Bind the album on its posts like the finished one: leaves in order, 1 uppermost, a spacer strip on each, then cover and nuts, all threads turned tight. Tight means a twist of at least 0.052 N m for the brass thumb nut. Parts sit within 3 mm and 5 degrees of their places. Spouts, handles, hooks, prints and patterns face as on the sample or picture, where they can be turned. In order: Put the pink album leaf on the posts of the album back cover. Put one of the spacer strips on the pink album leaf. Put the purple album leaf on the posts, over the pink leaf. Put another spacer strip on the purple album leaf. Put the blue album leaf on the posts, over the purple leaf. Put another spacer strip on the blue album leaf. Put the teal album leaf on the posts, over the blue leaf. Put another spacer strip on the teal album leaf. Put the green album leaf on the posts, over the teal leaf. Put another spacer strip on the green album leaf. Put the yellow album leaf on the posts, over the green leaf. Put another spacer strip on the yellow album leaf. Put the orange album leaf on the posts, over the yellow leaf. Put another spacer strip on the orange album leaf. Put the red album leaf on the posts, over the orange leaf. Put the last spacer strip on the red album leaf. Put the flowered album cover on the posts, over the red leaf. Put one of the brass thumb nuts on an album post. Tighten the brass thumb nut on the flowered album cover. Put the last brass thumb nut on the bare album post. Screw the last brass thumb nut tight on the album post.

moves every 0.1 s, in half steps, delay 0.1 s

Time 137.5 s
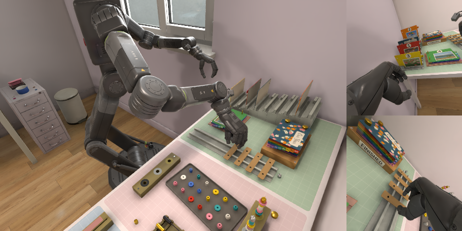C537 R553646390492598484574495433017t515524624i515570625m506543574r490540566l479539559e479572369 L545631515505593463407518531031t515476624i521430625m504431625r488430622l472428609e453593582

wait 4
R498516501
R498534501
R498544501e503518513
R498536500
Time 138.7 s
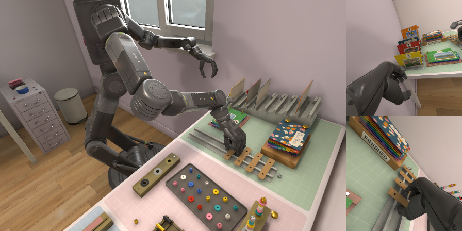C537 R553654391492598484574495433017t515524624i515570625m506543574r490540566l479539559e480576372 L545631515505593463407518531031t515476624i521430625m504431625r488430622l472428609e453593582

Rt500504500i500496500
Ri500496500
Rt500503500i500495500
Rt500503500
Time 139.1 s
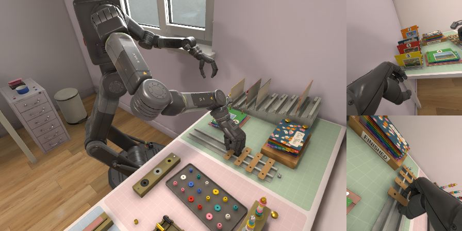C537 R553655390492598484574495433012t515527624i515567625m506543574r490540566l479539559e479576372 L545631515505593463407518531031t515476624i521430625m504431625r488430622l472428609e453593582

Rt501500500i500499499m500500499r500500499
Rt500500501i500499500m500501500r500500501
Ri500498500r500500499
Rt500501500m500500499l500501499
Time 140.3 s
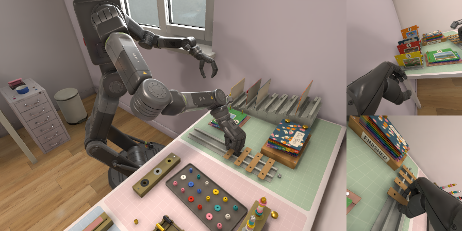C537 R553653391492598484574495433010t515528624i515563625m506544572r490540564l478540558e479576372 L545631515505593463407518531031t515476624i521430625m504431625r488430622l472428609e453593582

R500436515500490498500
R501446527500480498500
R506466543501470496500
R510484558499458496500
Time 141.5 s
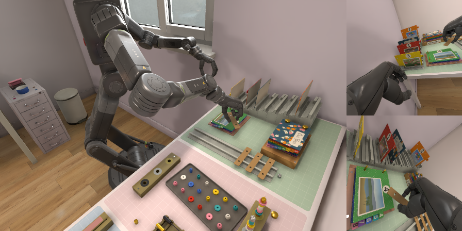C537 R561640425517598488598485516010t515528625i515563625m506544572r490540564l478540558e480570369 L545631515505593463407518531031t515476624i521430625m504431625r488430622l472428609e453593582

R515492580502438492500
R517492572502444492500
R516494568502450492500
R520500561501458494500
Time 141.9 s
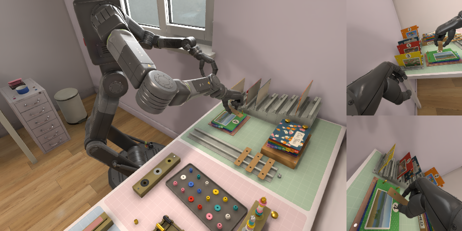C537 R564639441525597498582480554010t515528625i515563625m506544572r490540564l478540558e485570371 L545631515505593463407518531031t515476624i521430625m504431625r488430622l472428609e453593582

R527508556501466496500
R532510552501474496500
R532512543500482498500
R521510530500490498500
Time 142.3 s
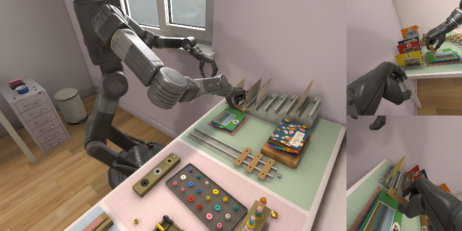C537 R570641452528596504567477570010t515528625i515563625m506544572r490540564l478540558e492570377 L545631515505593463407518531031t515476624i521430625m504431625r488430622l472428609e453593582

R509504515
R499500504
R498496500500500500500
hold
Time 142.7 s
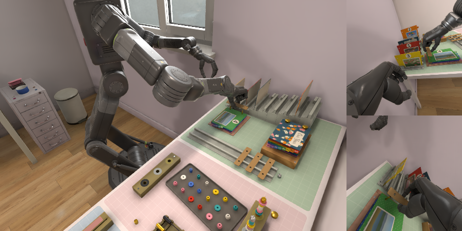C537 R573642455528596505565477572010t515528625i515563625m506544572r490540564l478540558e496571381 L545631515505593463407518531031t515476624i521430625m504431625r488430622l472428609e453593582

hold
R498498501
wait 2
R498510501
R499524504
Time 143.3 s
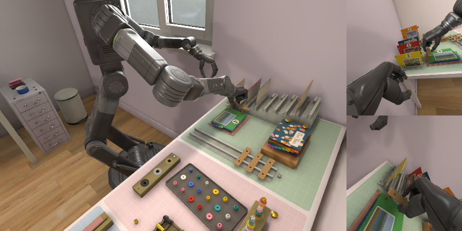C537 R573642455528596505565477572010t515528625i515563625m506544572r490540564l478540558e496571381 L545631515505593463407518531031t515476624i521430625m504431625r488430622l472428609e453593582

R499526504
R500518502
R498514500500502500500
R496514501
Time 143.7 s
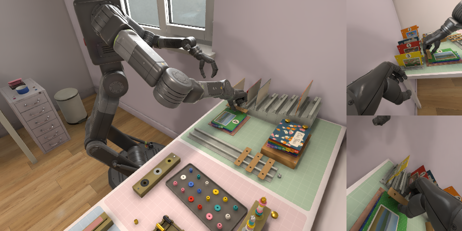C537 R573647455528596505565477572010t515528625i515563625m506544572r490540564l478540558e496573383 L545631515505593463407518531031t515476624i521430625m504431625r488430622l472428609e453593582

Rt500501500i500499500
R498500501t500499500i500501500
Rt500498500i500502500
Rt500498500i500502500
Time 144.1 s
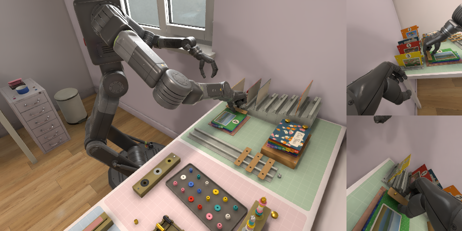C537 R573649455528596505566477572011t515527625i515564625m506544572r490540564l478540558e496575383 L545631515505593463407518531031t515476624i521430625m504431625r488430622l472428609e453593582

Rt500497500i500503500
Rt500497500i500505500m500500501r500500501l500500501
hold
Rt500499500m500500502r500500502
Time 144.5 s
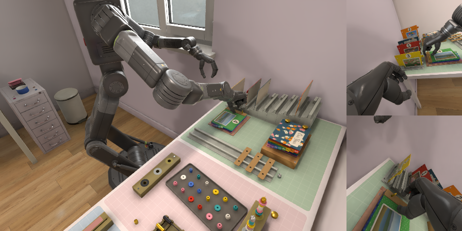C537 R573649455528596505566477572016t515524625i516568625m506544573r490540564l478539558e496575383 L545631515505593463407518531031t515476624i521430625m504431625r488430622l472428609e453593582

Rl501500501
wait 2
R498478500t500506500i499495500
R496460499502502500500
R494456499510508501500t500502500i500498500
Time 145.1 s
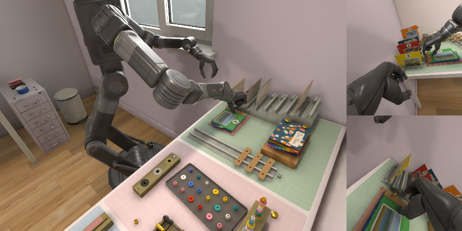C537 R573648455528596505566477572016t515525625i515569626m506544574r490540566l479539559e496574383 L545631515505593463407518531031t515476624i521430625m504431625r488430622l472428609e453593582

R488468497518516502500t500503499i500498499m500500499r500500499
R483476494526524504500t500501500i500499500m500500501r499500500
R479474493533530506500m500500501r500500501
R478472490539534508500r500500501
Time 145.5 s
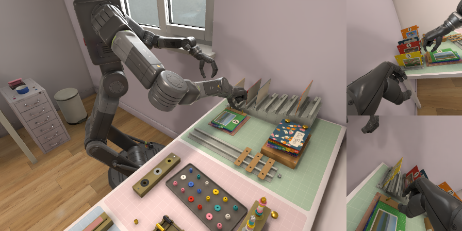C537 R571641454527595513573471562009t515529624i515565625m506544574r490540566l479539559e491575379 L545631515505593463407518531031t515476624i521430625m504431625r488430622l472428609e453593582

R476468488542538506500i500499500
R476470490544540507500
R475472494546542507500
R481476501546540507500
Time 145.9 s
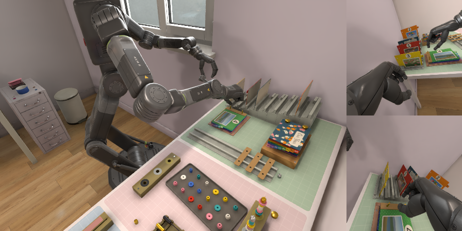C537 R567635453527590533587462532009t515529625i515564626m506544575r490540566l479539559e478583376 L545631515505593463407518531031t515476624i521430625m504431625r488430622l472428609e453593582

R485482509544540507500
R491490518543540509500
R494496525543542509500e436582581
R495498530546542507500e436580599
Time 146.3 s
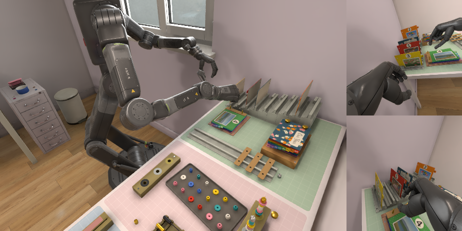C537 R564632455534579551593464494009t515529625i515564626m506544575r490540566l479539559e463598383 L545631515505593463407518531031t515476624i521430625m504431625r488430622l472428609e453593582

R496498530546542507500
R496500532546540507500
R495500534544540507500
R494500533541538508500e455538621
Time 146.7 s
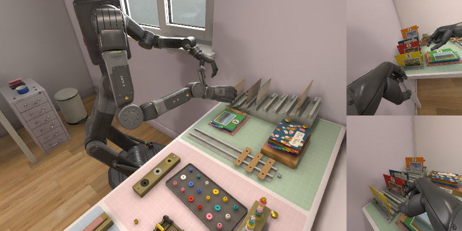C537 R564631461546563562588477458009t515529625i515564626m506544575r490540566l479539559e450612405 L545631515505593463407518531031t515476624i521430625m504431625r488430622l472428609e453593581

R494500532539536508500e469522599
R497498526533532506500e481512576
R499498520528526505500e484506564
R498498514522520503500e490504547
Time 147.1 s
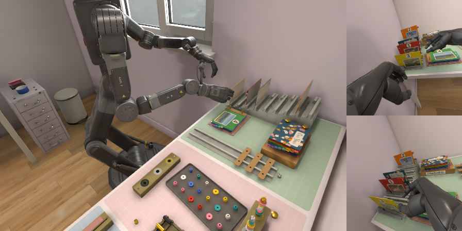C537 R563631467559549564575497434009t515529625i515564626m506544575r490540566l479539559e443618425 L545631515505593463407518531031t515476624i521430625m504431625r488430622l472428609e453593582

R497498512516514502500e492502533
hold
R499498504502502500500
hold
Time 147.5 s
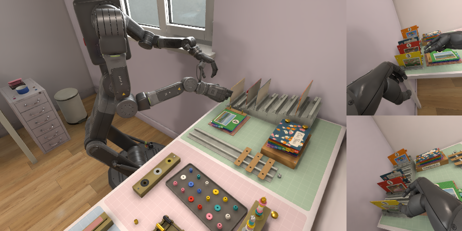C537 R563630469565542563567507426009t515529625i515564626m506544575r490540566l479539559e441618432 L545631515505593463407518531031t515476624i521430625m504431625r488430622l472428609e453593582

hold
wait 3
R500498498
hold
hold
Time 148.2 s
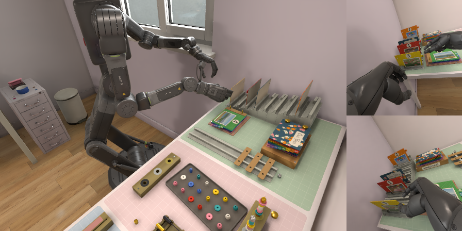C537 R563631469565543563567507426009t515529625i515564626m506544575r490540566l479539559e441618433 L545631515505593463407518531031t515476624i521430625m504431625r488430622l472428609e453593582

hold
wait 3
R508504510e513500497
R518510519e526500496
R525514525e533500498
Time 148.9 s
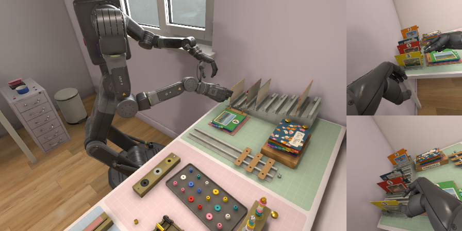C537 R564631470565543563567507426009t515529625i515564626m506544575r490540566l479539559e442618432 L545631515505593463407518531031t515476624i521430625m504431625r488430622l472428609e453593582

R524516527e535500499
R523514524e534498496
R520512519e533498494
R512506511e520498495
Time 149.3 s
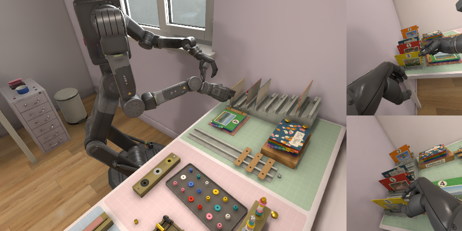C537 R569634475565543563567507426009t515529625i515564626m506544575r490540566l479539559e449618432 L545631515505593463407518531031t515476624i521430625m504431625r488430622l472428609e453593582

Re509500498
hold
Rt500503500i500497500
Rt500506500i500495500
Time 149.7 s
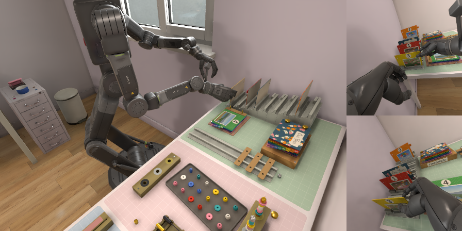C537 R571635476565543563567507426009t515530625i515564626m506544575r490540566l479539559e452618431 L545631515505593463407518531031t515476624i521430625m504431625r488430622l472428609e453593582

Ri501494500
Rt500505500i501494500
Rt500505500i501494500m500500499
Rt500505500i501494500
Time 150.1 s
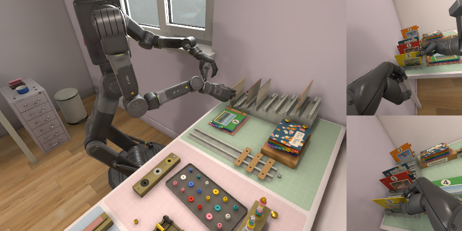C537 R571635476565543563567507426000t515536625i516557626m506544575r490540566l479539559e452618431 L545631515505593463407518531031t515476624i521430625m504431625r488430622l472428609e453593582

Rt500505500i501494500
Rt500502499i500497499
Rt500506498i500493498m500500499r500500499
Rt501511496i501491496m500500497r500500497l500500497
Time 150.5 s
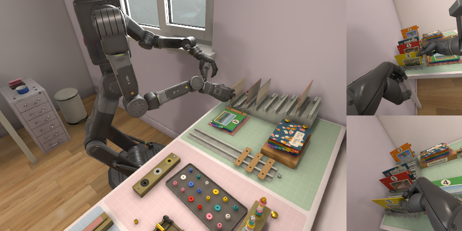C537 R571635476565543563567507426000t515538625i517552626m506544574r490540566l479539559e452618431 L545631515505593463407518531031t515476624i521430625m504431625r488430622l472428609e453593582

Rt502515495i502491496
Rt502513495m500500497r500500497
Rt501513496i502488496m500500497r500500497l501501498
Rt501511496m500500497r500500497l501501498
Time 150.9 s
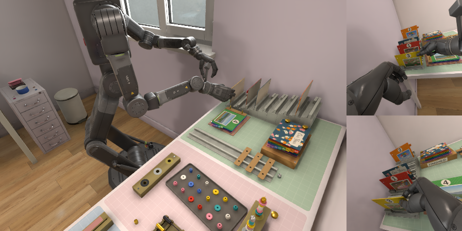C537 R571635476565543563567507426000t515541624i517553626m506544570r490540563l479540556e452618431 L545631515505593463407518531031t515476624i521430625m504431625r488430622l472428609e453593582

hold
Rt501512496m500500497r500500497l500500498
R500486500e504498491
R498464500m500500497r500501497l500500498e515496473
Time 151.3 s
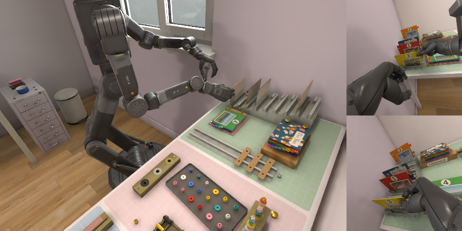C537 R571635476565543563567507426000t515540624i517552626m506544567r490540560l479540554e452618431 L545631515505593463407518531031t515476624i521430625m504431625r488430622l472428609e453593582

R498440500e528494454
R498430500t502512496m500501498l500501498e536490447
R489436487m500501498r500501499e518492453
R468452465e479496460
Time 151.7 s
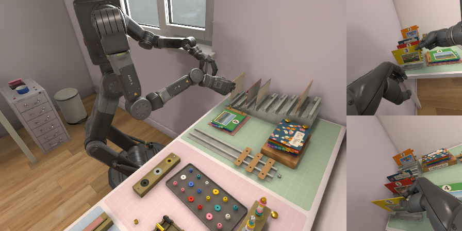C537 R571624476565543563567506426000t515540624i517552626m506544564r490541557l478541552e456617424 L545631515505593463407518531031t515476624i521430625m504431625r488430622l472428609e453593582

R444474443e444496451
R428488428r499501499e426490434
R422496418e416480423
R420498416e413472422
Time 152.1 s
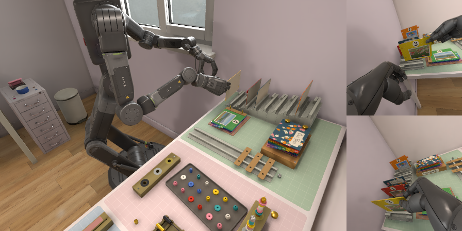C537 R559619464565543563567507426000t515540624i517552626m506545563r490542556l478541551e448616414 L545631515505593463407518531031t515476624i521430625m504431625r488430622l472428609e453593582

R422498416e410464423
R422500416502502500500e411454428
R439500425508502508500
R462502437517504521500
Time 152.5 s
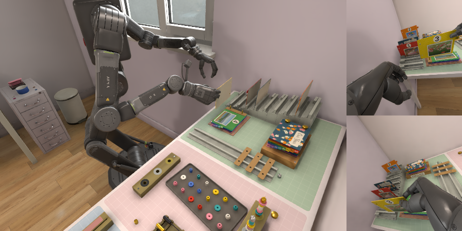C537 R544619447565543563567508426000t515540624i517552626m506545563r490542556l478541551e431609398 L545631515505593463407518531031t515476624i521430625m504431625r488430622l472428609e453593582

R493506453526506536500
R513508464530506545500
R524510469533506550500e574458430
R526510470537508551500e575456439
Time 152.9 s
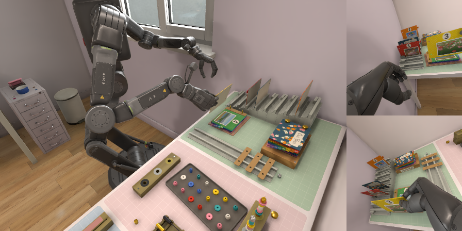C537 R543621437556546569558537428000t515540624i517552626m506545563r490542556l478541551e432600384 L545631515505593463407518531031t515476624i521430625m504431625r488430622l472428609e453593582

R524510469537508551500e571454448
R522510470537508551500
R522510470537508551500
R524510471537508551500
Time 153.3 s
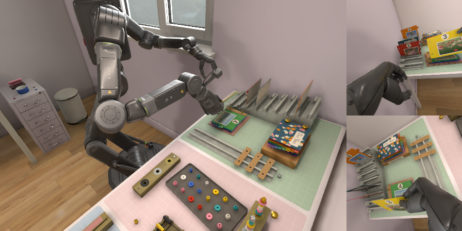C537 R547624431544545577535571439000t515540624i517552626m506545563r490542556l478541551e446591374 L545631514505593463407518531031t515476624i521430625m504431625r488430622l472428609e453593582

R524510471536506553500
R524510471536506553500
R522510470537506551500
R521512474536508546500
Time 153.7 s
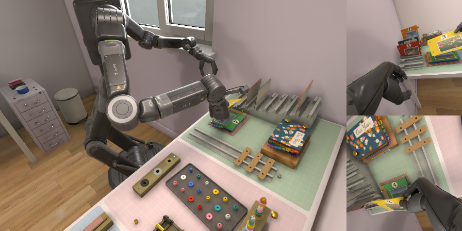C537 R552626425533539586502591458000t515540624i517552626m506545563r490542556l478541551e458586371 L545631515505593463407518531031t515476624i521430625m504431625r488430622l472428609e453593582

R519518482531506541500
R517530496526506536500
R515534506520504528500
R512534511514502520500
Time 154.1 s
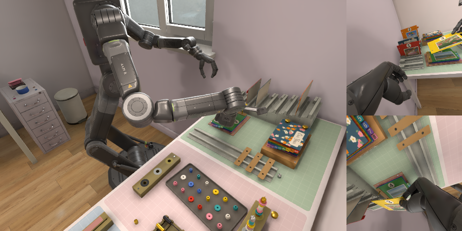C537 R556631422528528592475594479000t515540624i517552626m506545563r490542556l478541551e469587375 L545631515505593463407518531031t515476624i521430625m504431625r488430622l472428609e453593582

R508524510507502512500
R502512507
hold
R498498501500500500500
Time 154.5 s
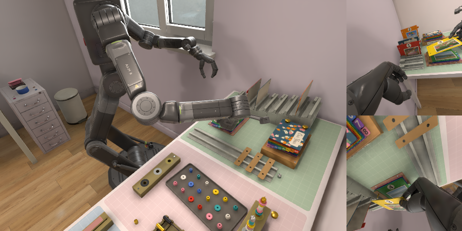C537 R558635424527526593467593484000t515540624i517552626m506545563r490542556l478541551e474589380 L545631515505593463407518531031t515476624i521430625m504431625r488430622l472428609e453593582

hold
hold
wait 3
R501506502
R503516505500500502500
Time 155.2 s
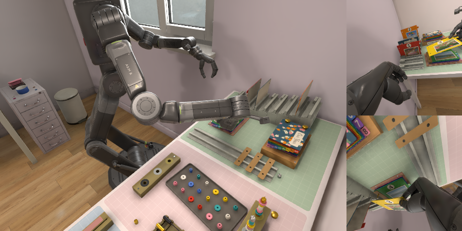C537 R558635424527526593467593484000t515540624i517552626m506545563r490542556l478541551e474590380 L545631515505593463407518531031t515476624i521430625m504431625r488430622l472428609e453593582

R502520507
R501516504
R501512502500500500500
R500512502
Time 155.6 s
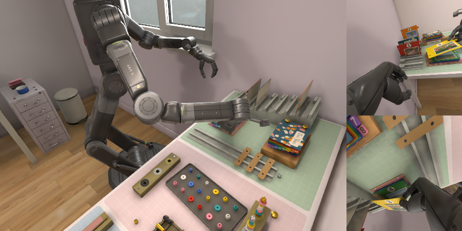C537 R559639424526526593466593484000t515540624i517552626m506545563r490542556l478541551e476591382 L545631515505593463407518531031t515476624i521430625m504431625r488430622l472428609e453593582

R498512501
R498512501
R498514501502500499500
R498518501503500495500
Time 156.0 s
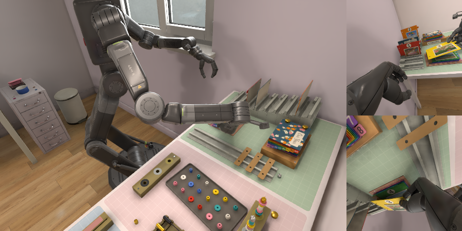C537 R559642425526526593466593484000t515540624i517552626m506545563r490542556l478541551e476592383 L545631515505593463407518531031t515476624i521430625m504431625r488430622l472428609e453593582

R496522499506500493500
R496524499508500494500
R496516499505500495500
Rt503513496r500501499
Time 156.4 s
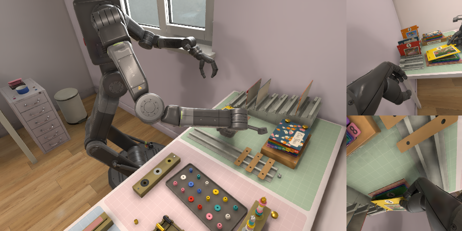C537 R558646424527521594469594488000t515540624i517552626m506545563r490542556l478541551e476594385 L545631515505593463407518531031t515476624i521430625m504431625r488430622l472428609e453593582

hold
hold
hold
Rt502509497i502491497
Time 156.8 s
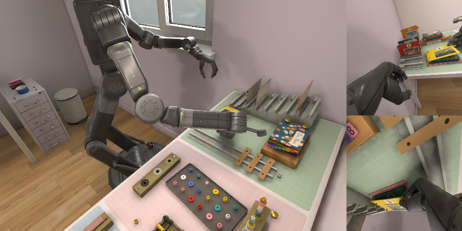C537 R558647424527520594470595488000t515541625i517552626m506545563r490543556l478541551e475594385 L545631515505593463407518531031t515476624i521430625m504431625r488430622l472428609e453593582

R498496501t501503499i501497499
R500494502497500503500t500499500i500501500
R498492500495500505500t500499500i499501500
R490494491495500505500t500498500i499501500
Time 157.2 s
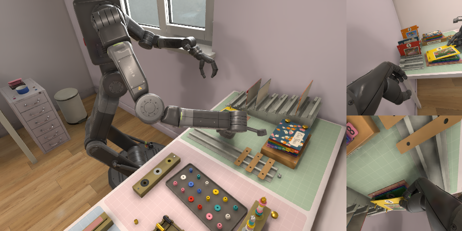C537 R559647424527521594469594487000t515539625i517554626m506545563r490543556l478541551e476594385 L545631515505593463407518531031t515476624i521430625m504431625r488430622l472428609e453593582

R478496482495500505500t500498500i499502500
R471494474494500507500t500495500i499506500m500500502r500499501l500499501
R471488474492500506500t500492499i499510499m500500504r500499502l501498503
R472472472490500508500i499508499m500499504r500498506l501498505
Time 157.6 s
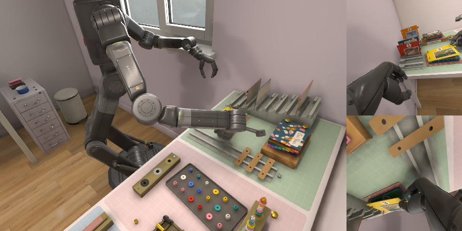C537 R555646420526526593465592483001t515535625i516557626m506545564r490542556l478541551e474592382 L545631515505593463407518531031t515476624i521430625m504431625r488430622l472428609e453593582

R472456470487498511500t500501500i500501500m500498505r500499504
R477448467479492509500t500497500i500503500m500500504
R486452466472482503500t500493500i500507500m500500502r500500502l500500502
R499466465466470495500m500500502
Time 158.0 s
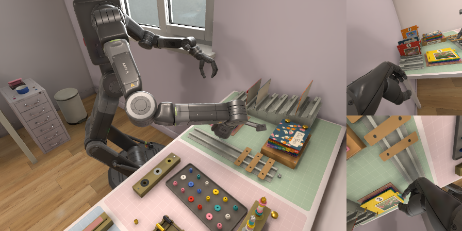C537 R550639414521539590461587471007t515531624i516563625m506544570r490541561l479539556e471587375 L545631515505593463407518531031t515476624i521430625m504431625r488430622l472428609e453593582

R510480468463462491500m500500502r500500502l500500502
R518488470462458488500m500500502r500500502
R520488470460456488500m500500502r500500502l500500502
R518488470460454488500m500500502r500500502
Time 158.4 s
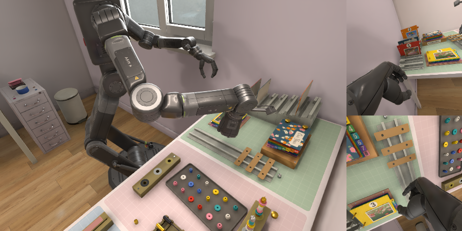C537 R552636406502560580478578442017t515525624i515570625m506544572r490541564l478539558e477579373 L545631515505593463407518531031t515476624i521430625m504431625r488430622l472428609e453593582

R516488471460454486500m500500502r500500502
R516488471460454486500
R515490473460456486500
R515490473458456485500l501500500
